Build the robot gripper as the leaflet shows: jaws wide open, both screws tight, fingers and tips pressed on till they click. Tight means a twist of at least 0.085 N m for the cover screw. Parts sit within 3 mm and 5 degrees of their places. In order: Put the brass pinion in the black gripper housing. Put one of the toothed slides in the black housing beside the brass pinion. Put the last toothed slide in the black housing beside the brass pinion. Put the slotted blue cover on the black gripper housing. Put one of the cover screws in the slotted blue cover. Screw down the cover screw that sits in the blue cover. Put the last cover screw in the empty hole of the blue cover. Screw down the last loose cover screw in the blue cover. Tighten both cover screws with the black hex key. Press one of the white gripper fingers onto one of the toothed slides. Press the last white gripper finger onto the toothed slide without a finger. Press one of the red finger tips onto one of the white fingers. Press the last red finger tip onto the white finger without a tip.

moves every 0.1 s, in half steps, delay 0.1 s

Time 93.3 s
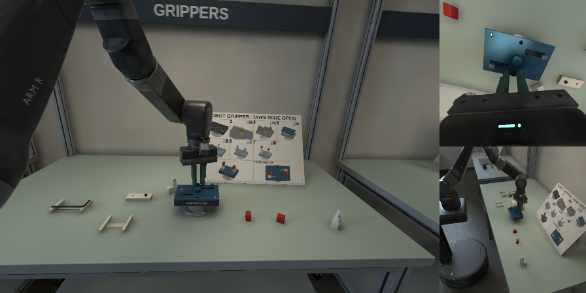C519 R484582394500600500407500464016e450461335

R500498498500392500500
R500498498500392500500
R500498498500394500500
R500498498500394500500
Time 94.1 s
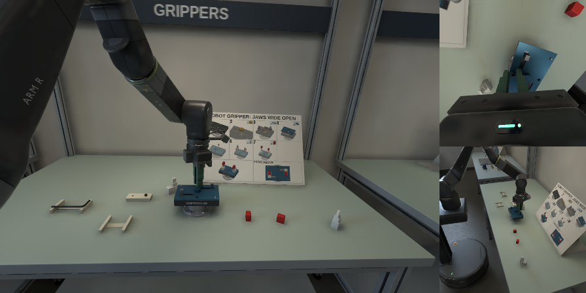C519 R484582394500600499551500414016e450462335

R499498496500438500500
hold
hold
R498498499500500500485
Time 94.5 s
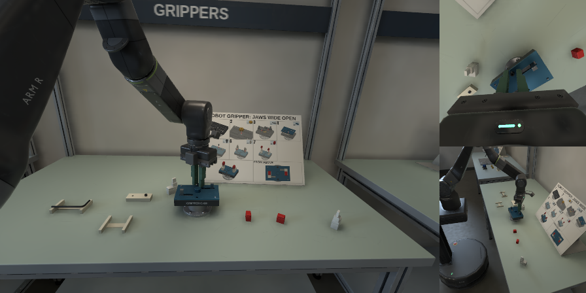C519 R484582394500600500585500448016e449461335

hold
hold
hold
hold
hold
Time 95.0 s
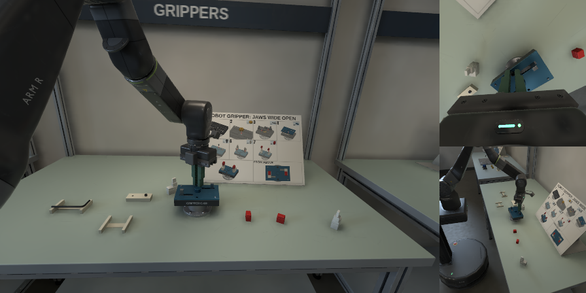C519 R484582394500600499585500448009e449461335

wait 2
R500498498500546500500
R500498498500592500500
R500498498500606500500
R500498498500606500500
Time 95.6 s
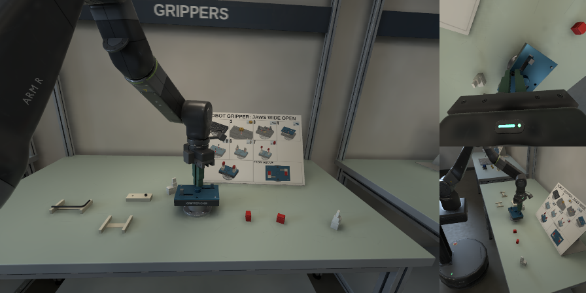C519 R484582394499600500554500416009e450461335

R500498498500608498500
R500498498500608498500
R500498498500606500500
R500498498500606500500
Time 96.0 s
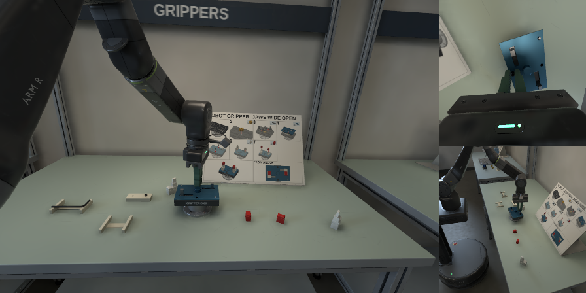C519 R484582394500600500476500403009e449461335

R500498498500608500500
R500498498500608500500
R500498498500608500500
R500498498500608500500
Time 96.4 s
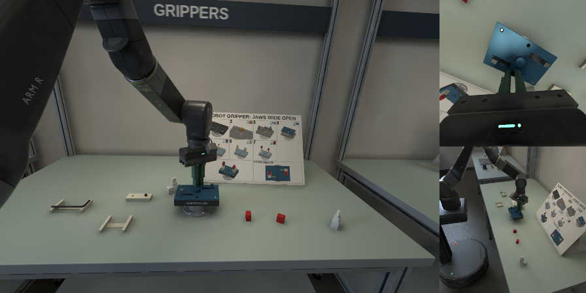C519 R484582394499600500413500451009e450461335

R500498498500608500500
R500498498500606498500
R500498498500606500500
R500498498500608500500
